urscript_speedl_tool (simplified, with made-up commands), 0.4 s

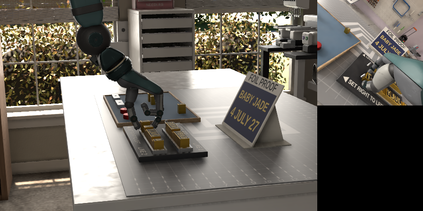R -36 310 1203, -1 100 4, 98 0 19, 14, tips 15 27 124, 16 68 125, 6 43 73. Base. Camera 348, 0 22 98, 100 2 0

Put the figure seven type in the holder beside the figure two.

speedl(in_tool([0.001, 0.001, -0.006, 0.00, 0.00, 0.00]), a=5)
rq_move(208)
set_thumb([0.000, -0.015, 0.002])
set_index([-0.002, 0.011, 0.002])
set_middle([-0.001, 0.000, 0.010])
set_base([0.000, 0.000, 0.000])
